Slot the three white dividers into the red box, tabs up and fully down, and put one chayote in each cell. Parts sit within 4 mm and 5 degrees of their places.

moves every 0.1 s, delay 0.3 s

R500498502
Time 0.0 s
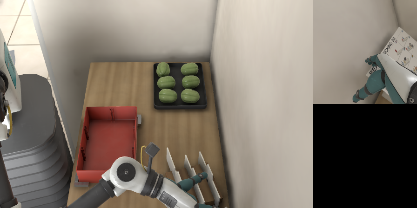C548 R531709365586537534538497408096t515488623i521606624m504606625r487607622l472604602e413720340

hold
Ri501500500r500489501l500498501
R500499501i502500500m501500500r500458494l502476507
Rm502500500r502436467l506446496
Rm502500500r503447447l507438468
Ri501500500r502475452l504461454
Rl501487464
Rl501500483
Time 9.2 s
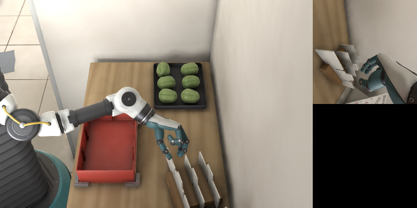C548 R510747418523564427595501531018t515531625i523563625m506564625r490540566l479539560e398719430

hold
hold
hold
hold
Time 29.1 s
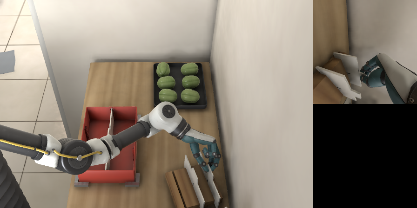C548 R537761417524562425595502532000t515540625i524554626m506554625r490540563l479539557e436721402

hold
R498493500
R498484500i498492497m500496498r500501498l500501498
R498475499
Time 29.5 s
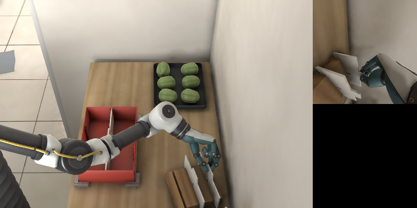C548 R537761417524562425595502532000t515540625i524554626m506554625r490540559l479539554e436721402

R498471499
R498465500r500501499l500501499
R497455501
R489451505500497500500
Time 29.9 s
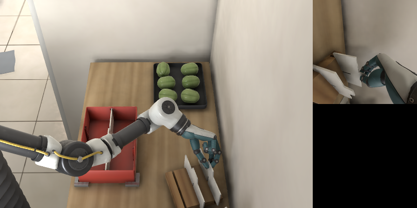C548 R537753417524562425595502532000t515540625i524554626m506555625r490541558l479540552e437720399

R475456513500492500500t502512496r499501499l500501499
R461469521500488501500
R452481527500485501500
R448490529501483501500
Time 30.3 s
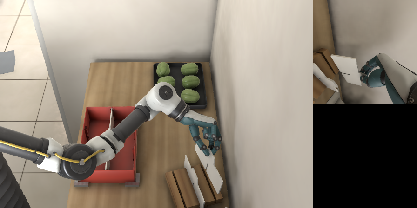C548 R533736420528562426593502537000t514540625i524553626m506555625r490542557l478541551e440717392

R446493530501482501500
R447493529501482502500
R446495529501481502500
R447495528501481502500
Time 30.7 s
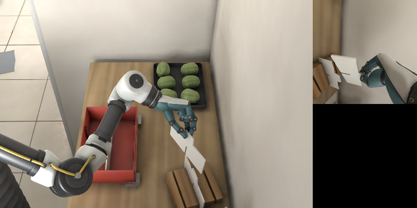C548 R514730432544562435582502558000t515540625i524553626m506555625r490542556l478542551e438718380

R449496526501481502500
R451497525501480502500
R452498524501480502500
R454499522501480502500
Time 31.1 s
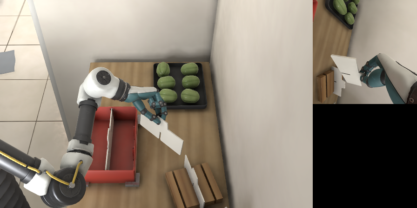C548 R493728443558564450563503577000t515540625i524553626m506555625r490542556l478542551e432724378

R456500520501480502500
R459501518501480502500
R461501516501480502500
R464502515501480502500
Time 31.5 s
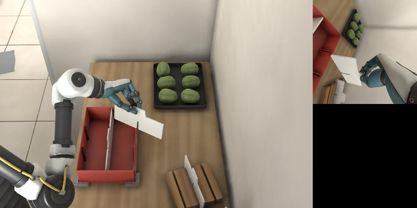C548 R475728453569566469538503592000t515540625i524553626m506555625r490542556l478542551e422733379

R466503513501480502500
R470506510501482502500
R474511508501485502500
R482515506501490502500
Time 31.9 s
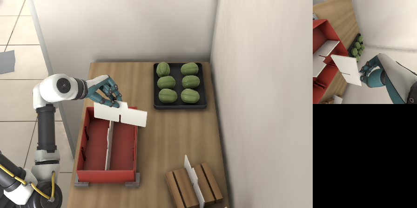C548 R460730460573568490511503599000t515540625i524553626m506555625r490542556l478542551e414738376

R490516505500494501500
R495513503
hold
hold
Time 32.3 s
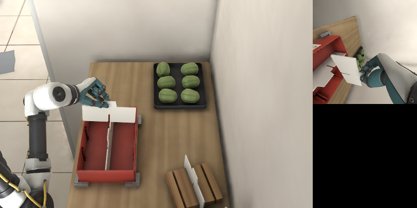C548 R453735462572569502495502600000t515540625i524553626m506555625r490542556l478542551e409739371

hold
hold
hold
R499500503
Rt503513496i498492497r500501500
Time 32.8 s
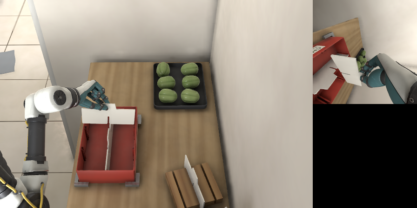C548 R453737462572569503494502600000t515540625i524553626m506555625r490542556l478542551e407740370

hold
hold
R499498501503502500500
R498498500506503500500
R497499500507504500500
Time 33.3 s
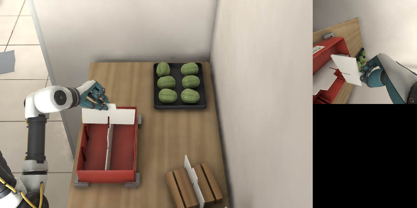C548 R453738463572569503494502600000t515540625i524554626m506555625r490543556l478542551e407740371

R497499500505503499500
R498504501503502499500
R499509501
R499512501
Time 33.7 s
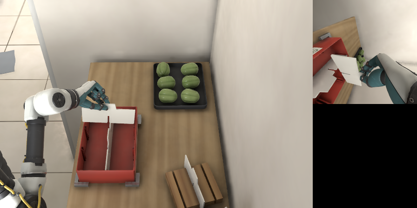C548 R453737462572569505499494600000t515540625i524554626m506555625r490543556l478542551e404741369

R499511501
R501509502500500501500
R503506502
R502505501500500499500
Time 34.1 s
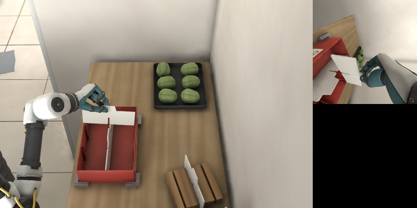C548 R452741462573569505499493600000t515540625i524554626m506555625r490543556l478542551e400742368

R499504501500500497500
R496504501500500496500
R495505501500500496500
R494506501500500495500
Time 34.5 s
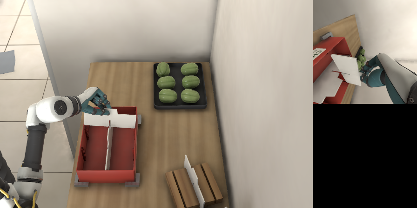C548 R454745462573568505499493600000t515540625i524553626m506555625r490543556l478542551e399742367

R494507501500500495500
R495504501500500496500
hold
R499499501
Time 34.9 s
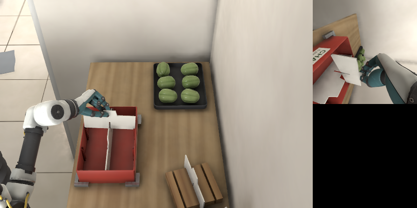C548 R452747462577564505499493600000t515540625i524554626m506555625r490543556l478542551e389745368

hold
hold
R499508501
R498517501
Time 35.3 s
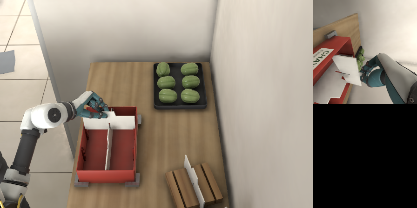C548 R451748462578562505499493600000t515540625i524554626m506555625r490543556l478542551e387745368

R498523501
R498522501
R499518500500500499500
R499514500
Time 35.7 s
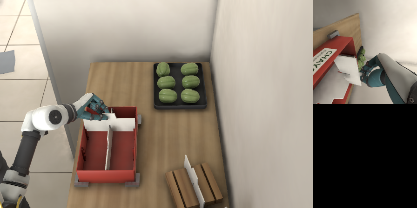C548 R451752462578562505499493600000t515540625i524554626m506555625r490543556l478542551e384745367

R499512501
R499510501
R499505501
hold
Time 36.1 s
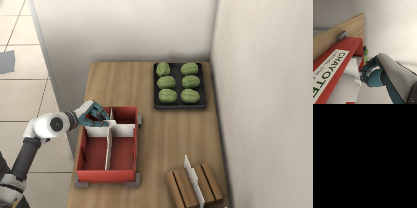C548 R451761462579561505499493600000t515540625i524554626m506555625r490543556l478542551e382745366

hold
Rt501506498i499496498m500498499
Rt501500500i500499500m500499500
Rt500498500i500502500m500502500
Rt500496500i500504500m500504500
Rt500492500i500509500m500508500r500499502l500499501
Ri500508500r500498504l501497503
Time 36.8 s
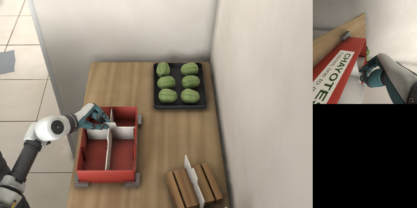C548 R451762462579561505499493600001t515539625i524554626m506555626r490543556l478542551e381745366

Rt500496500i500504500m500502500r500499503l500499504
Rr500499506l501498504
R499490501r500499505l501499506
R499476501t500501500r500499505
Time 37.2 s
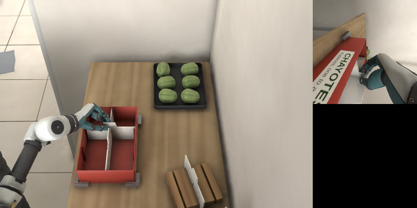C548 R451762462579561505499493600016t515531625i524562626m506563626r490541559l478540552e381745366

R507467498499503500500t500500499m500501500r500500502
R519467491499509501500r500500502
R531476484499515501500t500499500i500501500m500502500
R539487479499519501500
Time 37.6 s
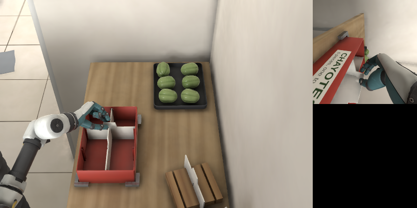C548 R451756462579561505499493600015t515532625i524562626m506561625r490540565l479539559e385745367

R542495478498520501500
R542498478498521501500
R541499478498521500500
R541499478498521500500
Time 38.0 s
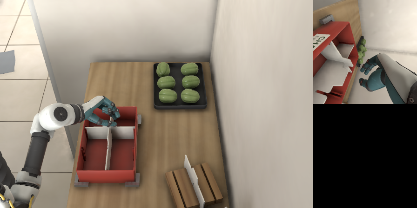C548 R465749454577563488520494598017t515531625i524563626m506563625r490540566l479539559e405738364

R541499479498521501500
R541499479499521501500
R541499479499520501500
R541498479498520500500
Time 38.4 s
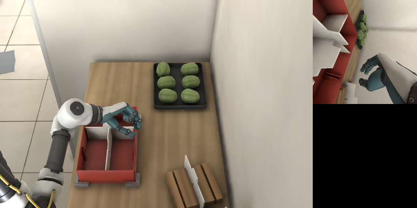C548 R482749444569563464548497588017t515531625i524563626m506563625r490540566l479539559e420730365

R540498479498520500500
R539498480498520500500
R539498480498520501500
R538498481499520500500
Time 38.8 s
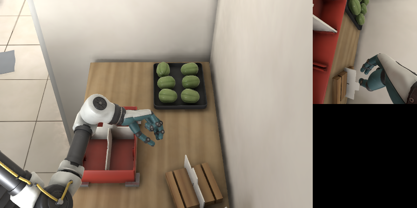C548 R499749434555563445571499570017t515531625i524563626m506563625r490540566l479539559e428725370

R534498483499518500500
R529499485499515500500
R522499489499511500500
R515499492499508500500
